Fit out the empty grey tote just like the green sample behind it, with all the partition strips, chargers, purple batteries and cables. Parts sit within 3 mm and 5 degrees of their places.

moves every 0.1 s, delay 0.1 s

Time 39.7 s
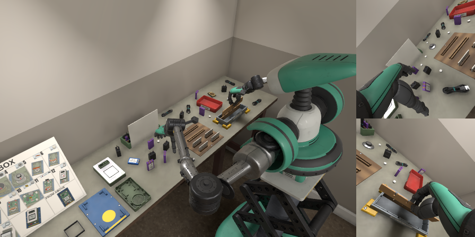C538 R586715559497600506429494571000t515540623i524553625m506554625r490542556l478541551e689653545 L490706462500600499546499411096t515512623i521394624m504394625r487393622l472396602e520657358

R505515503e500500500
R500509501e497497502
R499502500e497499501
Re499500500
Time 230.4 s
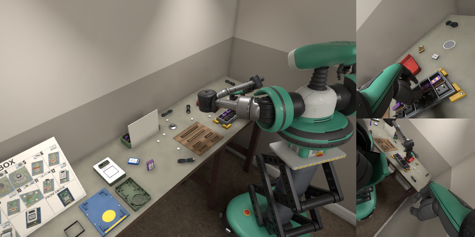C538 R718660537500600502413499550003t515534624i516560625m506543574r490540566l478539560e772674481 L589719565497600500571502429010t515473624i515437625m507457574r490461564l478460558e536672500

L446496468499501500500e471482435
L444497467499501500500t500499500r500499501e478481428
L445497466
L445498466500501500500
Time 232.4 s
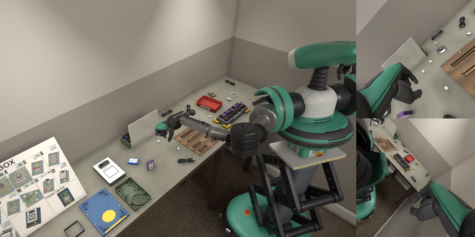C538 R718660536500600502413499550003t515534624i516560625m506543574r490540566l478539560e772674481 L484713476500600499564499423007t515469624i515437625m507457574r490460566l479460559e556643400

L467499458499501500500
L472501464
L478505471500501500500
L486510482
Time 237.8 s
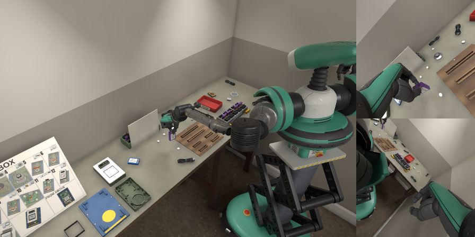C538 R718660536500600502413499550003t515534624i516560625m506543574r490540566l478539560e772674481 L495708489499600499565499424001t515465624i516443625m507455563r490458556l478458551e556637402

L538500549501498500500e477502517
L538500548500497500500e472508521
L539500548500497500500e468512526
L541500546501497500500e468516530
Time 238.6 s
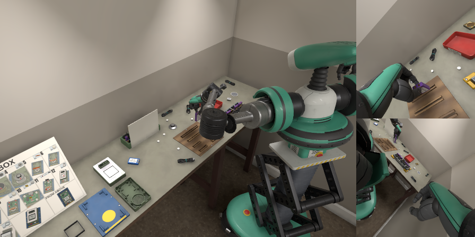C538 R718660536500600502413499550003t515534624i516560625m506543574r490540566l478539560e772674481 L531708528498600499570501428001t515465624i516443625m507455563r490458556l478458551e532645425

L553500532500498501500
L554500532500498500500
L554500531500498500500e493537576
L554500531500498500500e502534577
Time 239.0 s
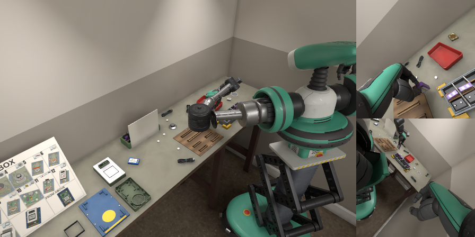C538 R718660536500600502413499550003t515534624i516560625m506543574r490540566l478539560e772674481 L554708542498600500572501431000t516464624i516443626m507455563r490457556l478458551e522658451

L553500530e513527577
L550501528500499501500
L544502525
L535507520500499500500
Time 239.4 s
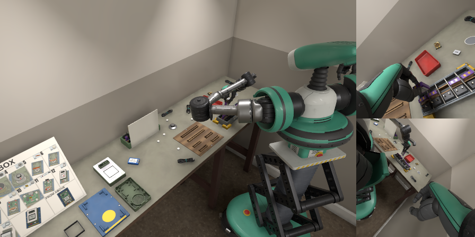C538 R718660536500600502413499550003t515534624i516560625m506543574r490540566l478539560e772674481 L576708554496600499574502433000t516464624i516443626m507455563r490457556l478458551e527671483

L526513514
L514517507
L504516503
L500510500
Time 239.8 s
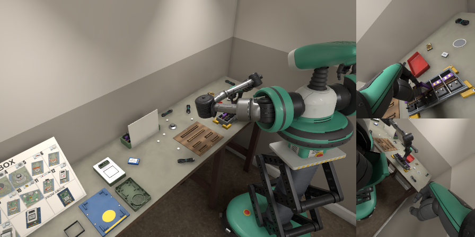C538 R718660536500600502413499550003t515534624i516560625m506543574r490540566l478539560e772674481 L585714559496600499574502433000t516464624i516443626m507455563r490457556l478458551e535677497

hold
hold
hold
L500499500499502499500
L499499500499504498500
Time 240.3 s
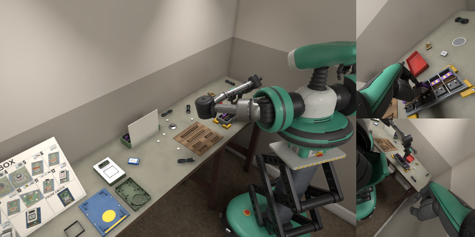C538 R718660536500600502413499550003t515534624i516560625m506543574r490540566l478539560e772674481 L585716559497600499574502433000t516464624i516443626m507455563r490457556l478458551e535678496

L499499500499503498500
hold
hold
L500500500
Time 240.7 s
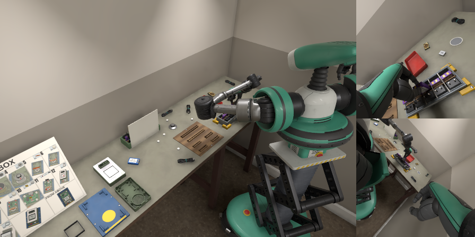C538 R718660536500600502413499550003t515534624i516560625m506543574r490540566l478539560e772674481 L585716559499600498572499430000t516464624i516443626m507455563r490457556l478458551e534677495

L500502500501501500500
L500503500
L500504500500501500500
L500504500e499497499
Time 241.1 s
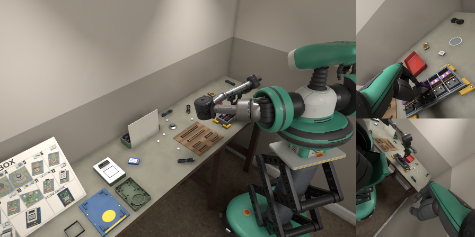C538 R718660536500600502413499550003t515534624i516560625m506543574r490540566l478539560e772674481 L585716559499600499571500430000t516464624i516443626m507455563r490457556l478458551e533677494

L500504500
L499504500
L500506499
L500505500
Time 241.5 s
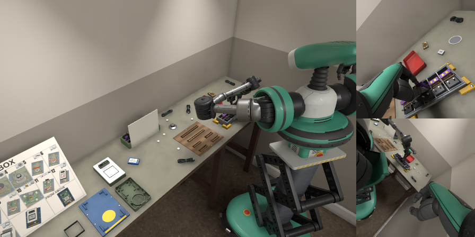C538 R718660536500600502413499550003t515534624i516560625m506543574r490540566l478539560e772674481 L585719559499600498571500429000t516464624i516443626m507455563r490457556l478458551e533677494

L500505500
L500505500
L500505500
L500505500
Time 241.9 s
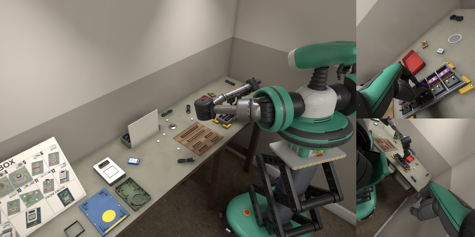C538 R718660536500600502413499550003t515534624i516560625m506543574r490540566l478539560e772674481 L585721559499600499571500429000t516464624i516443626m507455563r490457556l478458551e533678493

L500506499
L500506499
L500505500
L500505500
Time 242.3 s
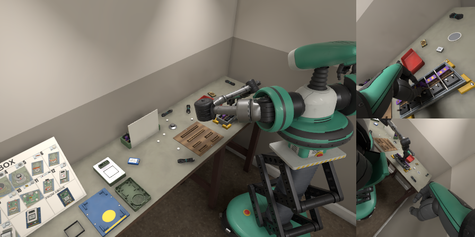C538 R718660536500600502413499550003t515534624i516560625m506543574r490540566l478539560e772674481 L585724559499600499571500429000t516464624i516443626m507455563r490457556l478458551e533679493

L500505500
L500505500
L500505500
L500505500
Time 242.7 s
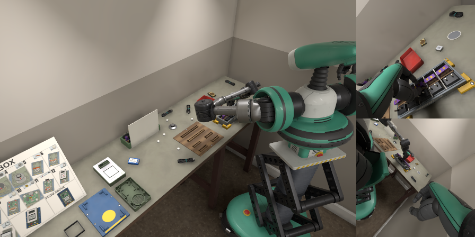C538 R718660536500600502413499550003t515534624i516560625m506543574r490540566l478539560e772674481 L585726559499600498571500429000t516464624i516443626m507455563r490457556l478458551e534680493

L500500500
hold
hold
hold
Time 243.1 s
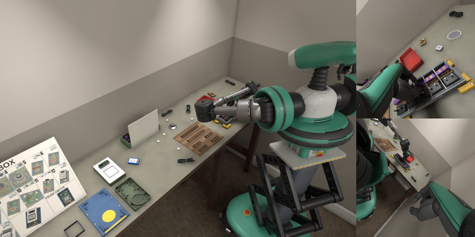C538 R718660536500600502413499550003t515534624i516560625m506543574r490540566l478539560e772674481 L585726559499600498571500429000t516464624i516443626m507455563r490457556l478458551e534680492

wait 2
Lt501488496i502513495
Lt501494498i501506498
Lt500501500i500499500
Lt500501500
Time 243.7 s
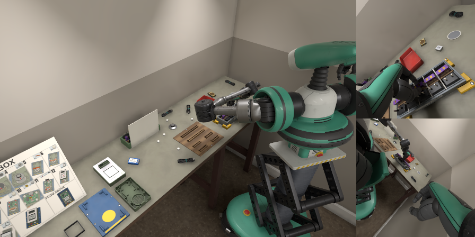C538 R718660536500600502413499550003t515534624i516560625m506543574r490540566l478539560e772674481 L585726559499600498571500429001t516465624i516442626m507455563r490457556l478458551e534680493

Lt500502500i500499500
Lt500503500i500499500
Lt500504500i499497500
hold
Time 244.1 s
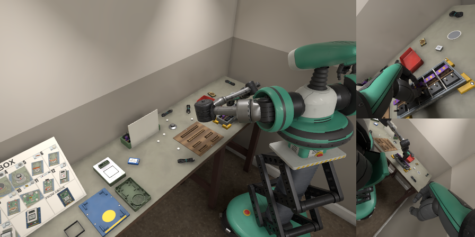C538 R718660536500600502413499550003t515534624i516560625m506543574r490540566l478539560e772674481 L585726559499600498571500429003t516466624i516440626m507455563r490457556l478458551e534680493

Lt501503500
Lt500503500
Lt500503500
L500493499
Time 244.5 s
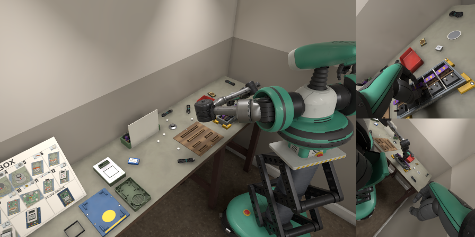C538 R718660536500600502413499550003t515534624i516560625m506543574r490540566l478539560e772674481 L585726559499600498571500429008t516469624i515437626m507455563r490457556l478458551e534680493

L500485499t500502501
L500479500t500500501
L500477500t500498500m500500502r500502504l500500502
L500479500m500501507r500501504l501502505
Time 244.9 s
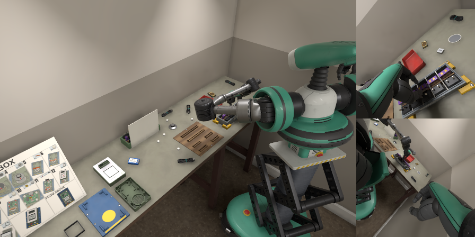C538 R718660536500600502413499550003t515534624i516560625m506543574r490540566l478539560e772674481 L585718559499600499571500429009t516470625i515437626m507455563r490458557l478458552e533678493

L501484500t499498500m500501505r500503505l500502503
L500490499m500503505r500501506l501502505
L500496500m499500505
L500499500m499500505l501501504
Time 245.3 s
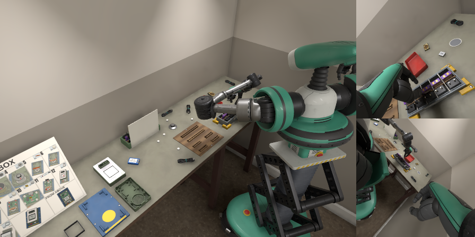C538 R718660536500600502413499550003t515534624i516560625m506543574r490540566l478539560e772674481 L585714559499600499571500429006t515469625i515437626m507457569r490460563l478460556e533677494

Lr500500502l500500502
Lm500500502l500500501
L494495500500499500500t500505500i500495500
L486490501501497500500t500511500i500490500m500500501
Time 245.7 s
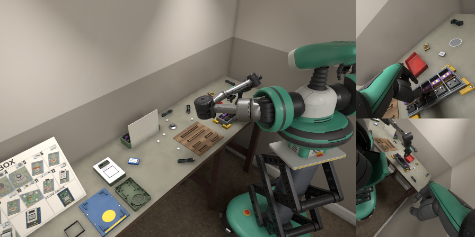C538 R718660536500600502413499550003t515534624i516560625m506543574r490540566l478539560e772674481 L585714559499600498571500429006t515469625i515437626m506457573r490460566l479461559e533676494

L471493501502492499500t500516500i500485500
L457501502502486498500t500518499i500482499e486491475
L446506502504480497500t500519499i500482499
L440508502506476497500t500519500i500482500
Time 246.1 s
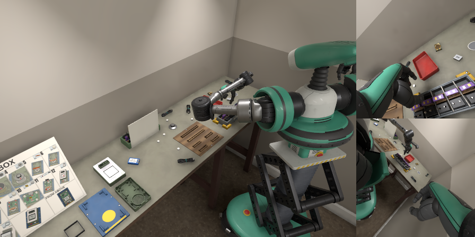C538 R718660536500600502413499550003t515534624i516560625m506543574r490540566l478539560e772674481 L568712560501600502584500445037t515489624i515417625m506457574r490460566l479461559e528673485

L438509501507472497500t500519500i500482500
L438508501507469498500t500515499i500485499
L438508502508467499500t500509499
L438509502509466500500e498498494
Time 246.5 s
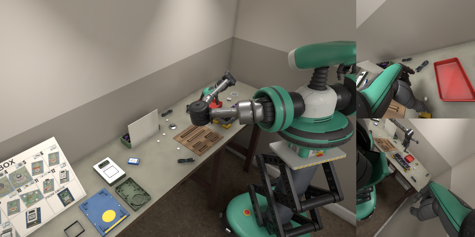C538 R718660536500600502413499550003t515534624i516560625m506543574r490540566l478539560e772674481 L544716561502599512598500481065t515508624i515398625m506457574r490460566l479461559e526672477

L439509502509466501500
L440508502508466502500
L440508502508468502500
L440509502507470503500
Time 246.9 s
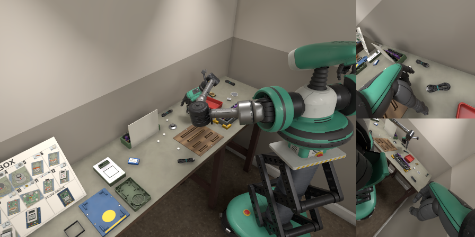C538 R718660536500600502413499550003t515534624i516560625m506543574r490540566l478539560e772674481 L517720563492597523595501531069t515510624i515396624m506457574r490460566l479461559e525673476

L444509502506474504500
L450508503505478504500e506502517
L457508503503484503500
L465508504502489503500
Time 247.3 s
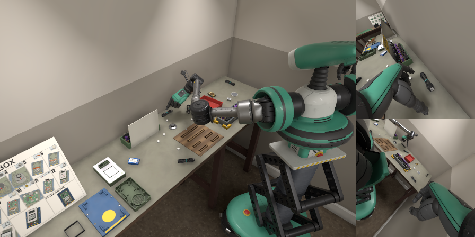C538 R718660536500600502413499550003t515534624i516560625m506543574r490540566l478539560e772674481 L493723564478594526577500563069t515510624i515396624m506457574r490460566l479461559e528675482

L476512505502493502500
L487514505
L495510504
hold
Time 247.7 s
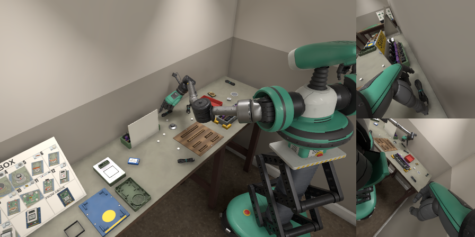C538 R718660536500600502413499550003t515534624i516560625m506543574r490540566l478539560e772674481 L483729566475593525571501570069t515510624i515396624m506457574r490460566l479461559e530676488

hold
L501502500
L500505500
L500507500
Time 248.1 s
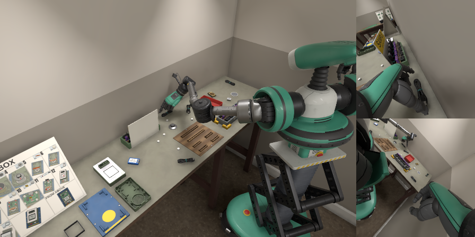C538 R718660536500600502413499550003t515534624i516560625m506543574r490540566l478539560e772674481 L484730566474593525572501570069t515510624i515396624m506457574r490460566l479461559e531677489

L501508500
L501509501500499500500
L500510501
L500509500
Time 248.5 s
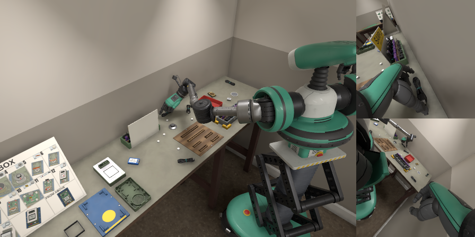C538 R718660536500600502413499550003t515534624i516560625m506543574r490540566l478539560e772674481 L484734566474593525571501570069t515510624i515396624m506457574r490460566l479461559e532679490

L500508500
L500507500
L501506500
L501505499
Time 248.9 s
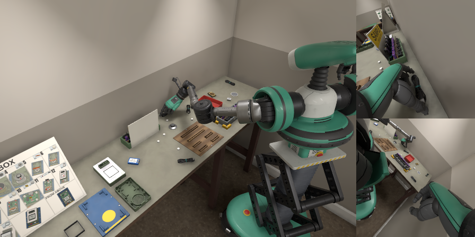C538 R718660536500600502413499550003t515534624i516560625m506543574r490540566l478539560e772674481 L484737566474593525571501570069t515510624i515396624m506457574r490460566l479461559e532680490

L500503500
L500501500
L500500500
hold
hold
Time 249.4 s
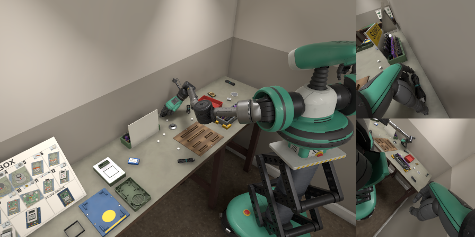C538 R718660536500600502413499550003t515534624i516560625m506543574r490540566l478539560e772674481 L484738566474593525571501570069t515510624i515396624m506457574r490460566l479461559e533680490

Lt500493501i500508501
hold
Li500507501
Lt500499500i500502500
Lt500492502i500509502m500500499r500500499l500500499
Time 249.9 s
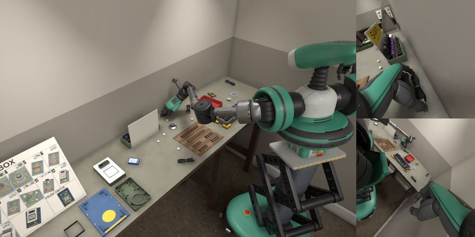C538 R718660536500600502413499550003t515534624i516560625m506543574r490540566l478539560e772674481 L484738566474593525571501570061t515505624i515402625m506457574r490460566l479461559e533680490

Lt500483502i500517502m500500497r500500497l500500497
Lt501477502i501522502l501500497
Lm500500497r500500497
L500497500i501522501m500500497r500500497l501499498
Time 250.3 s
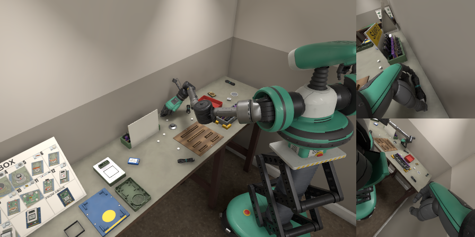C538 R718660536500600502413499550003t515534624i516560625m506543574r490540566l478539560e772674481 L484738566474593525571501570058t515503625i515404626m506457571r490460563l479461556e533680490

L500492500m500500497l500500498
L500487500m500500497r500500497l500500498
L500485500m500500497r500500497l500500498
L500484500
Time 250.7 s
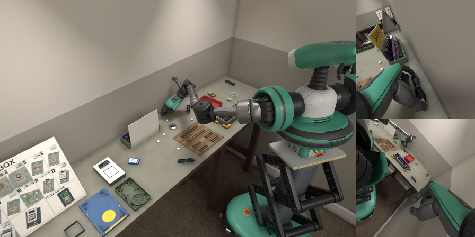C538 R718660536500600502413499550003t515534624i516560625m506543574r490540566l478539560e772674481 L484734566474593525571501570058t515504625i515404626m506457568r490460560l479460554e532679490

L500485499m500500497r500499497l500499498
L500488499
L500491500
L500494500m500499498r499499499l500499499
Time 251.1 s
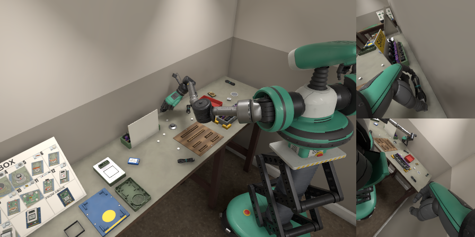C538 R718660536500600502413499550003t515534624i516560625m506543574r490540566l478539560e772674481 L484729566474593525571501570058t515504625i515404626m506457564r490459557l479459552e531678489

L500497500
hold
Lm500499499r500498499
hold
L504497498500501500500
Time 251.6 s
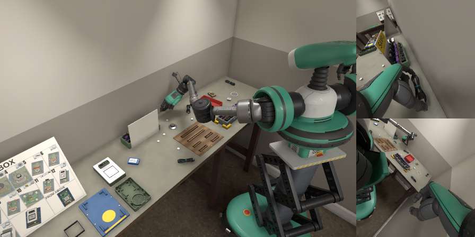C538 R718660536500600502413499550003t515534624i516560625m506543574r490540566l478539560e772674481 L484728566474593525571501570059t515504625i515404626m506455562r490458556l478458551e531677489

L512492493500504500500e492494486
L520491487500510500500
L528494483500518500500
L532497482500520500500
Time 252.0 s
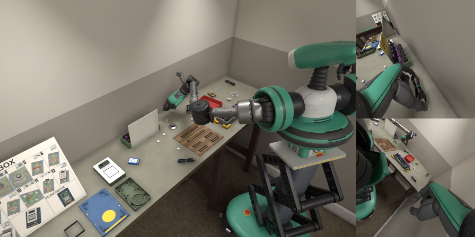C538 R718660536500600502413499550003t515534624i516560625m506543574r490540566l478539560e772674481 L490725563477593528578501562059t515504625i515404626m506455562r490457556l478458551e528675483

L531499484500518500500
L523503489500513499500
L513509496500507499500
L505510501
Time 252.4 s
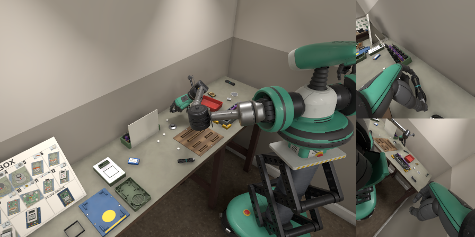C538 R718660536500600502413499550003t515534624i516560625m506543574r490540566l478539560e772674481 L501726557484593533590501543059t515504625i515404626m506455562r490457556l478458551e524672468

hold
L500501500
hold
hold
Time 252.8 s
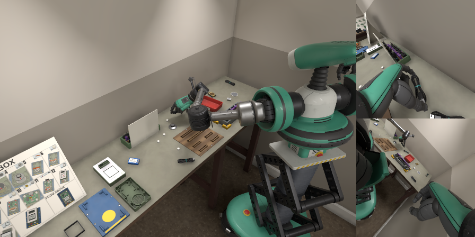C538 R718660536500600502413499550003t515534624i516560625m506543574r490540566l478539560e772674481 L502728557484593533591500542059t515504625i515404626m506455562r490457556l478458551e524672468

L500501500
L500503500
L500505500
L500505500
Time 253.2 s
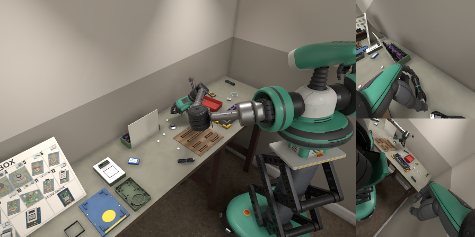C538 R718660536500600502413499550003t515534624i516560625m506543574r490540566l478539560e772674481 L502729557484593533591500542059t515504625i515404626m506455562r490457556l478458551e524673468

L500505500
L500506499
L500506499
L500505500
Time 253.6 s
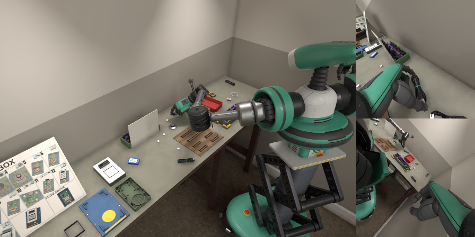C538 R718660536500600502413499550003t515534624i516560625m506543574r490540566l478539560e772674481 L502731557484593533591500542059t515504625i515404626m506455562r490457556l478458551e524673468

L501505500501500500500
L501505500
L500505499
L500505500
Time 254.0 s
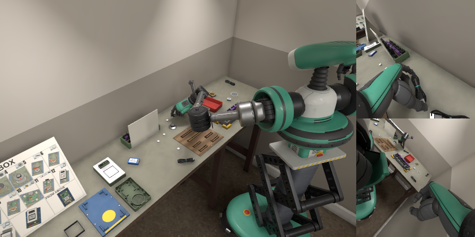C538 R718660536500600502413499550003t515534624i516560625m506543574r490540566l478539560e772674481 L502734557484593534591500542059t515504625i515404626m506455562r490457556l478458551e525674468

L500505500
L500505500
L500505499
L500505500
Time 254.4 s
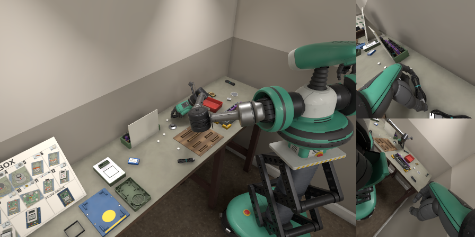C538 R718660536500600502413499550003t515534624i516560625m506543574r490540566l478539560e772674481 L502736557484593534591500542059t515504625i515404626m506455562r490457556l478458551e525675468

L500505500501500501500
L500506500
L500504500t500479501i501521501
L500502500
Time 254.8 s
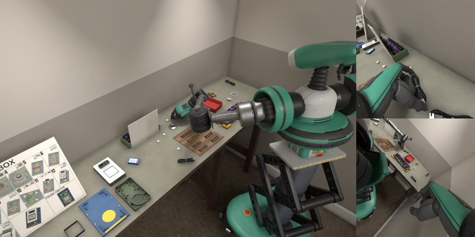C538 R718660536500600502413499550003t515534624i516560625m506543574r490540566l478539560e772674481 L502738557483592534591501542059t515504625i515405626m506455562r490457556l478458551e525676469

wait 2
Lt499484502i500515502
Lt500495501i500505501
Lt500501500i500499500
Lt500501500i500499500
Lt500502500i500499500
Lt500502500i500499500
Lt500505499i500495499m500501502r500501501l500501501
Lt500505499i500494499m500501506r500501502l500501504
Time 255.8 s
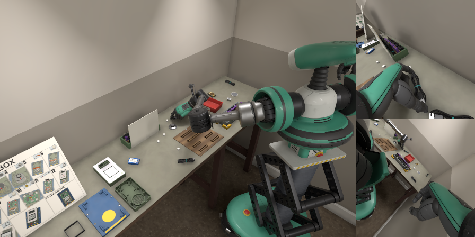C538 R718660536500600502413499550003t515534624i516560625m506543574r490540566l478539560e772674481 L502739557484592534591500542065t515508624i516401625m506455562r490457556l478458551e525676469

Lm500500507r500502506l500501503
Lt500501500m500500506r500501504l501501506
L500498500t500499500m500500506r500501507l501501504
L500491500m500501505l501501504
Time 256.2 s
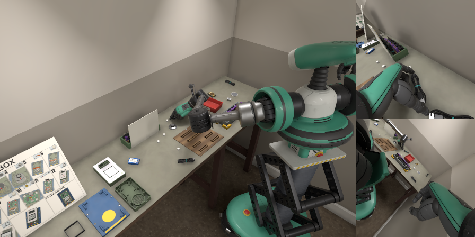C538 R718660536500600502413499550003t515534624i516560625m506543574r490540566l478539560e772674481 L502739557484592534591500542071t515512623i516396624m506456569r490459561l478460555e525676469

L500482500r500501503
L500477500r500500502
L500477499l500500501e497489498
L500480499r500500501
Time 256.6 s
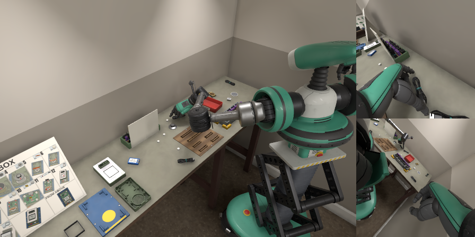C538 R718660536500600502413499550003t515534624i516560625m506543574r490540566l478539560e772674481 L502731557484592535591500542069t515511623i516397625m506457574r490460565l479461559e524672468

L500485500
hold
L500498500
hold
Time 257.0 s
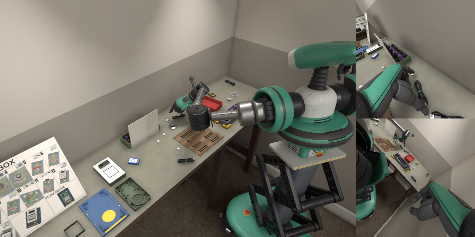C538 R718660536500600502413499550003t515534624i516560625m506543574r490540566l478539560e772674481 L502726557484592534591500542069t515511623i516397625m506457574r490460566l479461560e524671467

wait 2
Lm500500504
Li504498500m499495523
Lt500501500i506498500m499472544
Li507498500m500448545
Lm501444528
